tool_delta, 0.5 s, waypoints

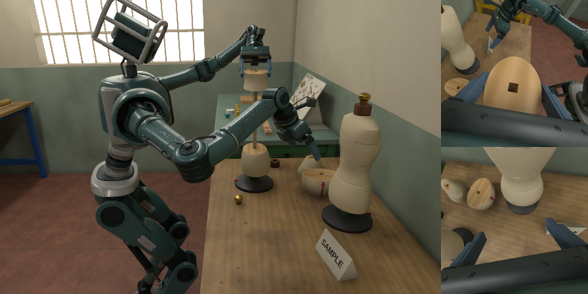R 254 366 892, 50 84 22, 41 -1 -91, 110. L 130 170 1195, -4 65 -76, -100 -1 5, 92. Base. Camera 651, -1 37 93, 100 2 0

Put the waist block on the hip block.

R500500500 L491500508500500500490 B500500500
